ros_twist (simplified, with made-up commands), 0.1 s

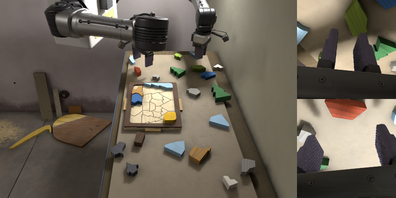R 278 -28 81, 0 0 -100, -82 57 0, 82. L 524 85 95, 0 0 -100, -23 -97 0, 27. Base. Camera 622 -1013 653, -24 75 -61, 95 30 0

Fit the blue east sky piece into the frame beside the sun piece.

right_twist: {linear: {x: -0.162, y: 0.190, z: -0.022}, angular: {x: -0.02, y: 0.00, z: -1.02}}
right_gripper: {position: 0.082}
left_twist: {linear: {x: 0.000, y: 0.000, z: 0.000}, angular: {x: 0.00, y: 0.00, z: 0.00}}
left_gripper: {position: 0.027}
cmd_vel: {linear: {x: 0.000, y: 0.000}, angular: {z: 0.00}}
